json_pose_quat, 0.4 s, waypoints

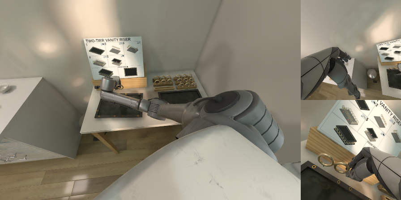R 767 -207 990, 16 -12 -98, 79 -58 20, 1, tips 17 41 135, 26 58 136, 7 59 135, -11 52 132. L 667 133 1705, 0 0 -100, -100 0 0, 104, tips 9 10 133, 25 -112 135, 7 -113 135, -11 -113 131. Base. Head -38 52. Camera 117 -46 1623, 48 -37 -79, -61 -79 0
{"right": {"position": [0.767, -0.207, 0.990], "rotation": [0.089, 0.888, 0.449, 0.043], "gripper": 0.001, "thumb": [0.017, 0.041, 0.135], "index": [0.026, 0.058, 0.136], "middle": [0.007, 0.059, 0.135], "ring": [-0.011, 0.052, 0.132]}, "left": {"position": [0.667, 0.133, 1.705], "rotation": [0.000, 0.708, -0.707, -0.001], "gripper": 0.104, "thumb": [0.009, 0.010, 0.133], "index": [0.025, -0.112, 0.135], "middle": [0.007, -0.113, 0.135], "ring": [-0.011, -0.113, 0.131]}, "base": [0.000, 0.000, 0.000], "head": [-0.657, 0.915]}

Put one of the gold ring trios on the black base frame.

{"right": {"position": [0.778, -0.185, 0.959], "rotation": [0.087, 0.888, 0.449, 0.046], "gripper": 0.000, "thumb": [0.018, 0.061, 0.128], "index": [0.023, 0.045, 0.131], "middle": [0.006, 0.054, 0.133], "ring": [-0.011, 0.052, 0.131]}, "left": {"position": [0.667, 0.134, 1.705]}, "head": [-0.651, 0.907]}
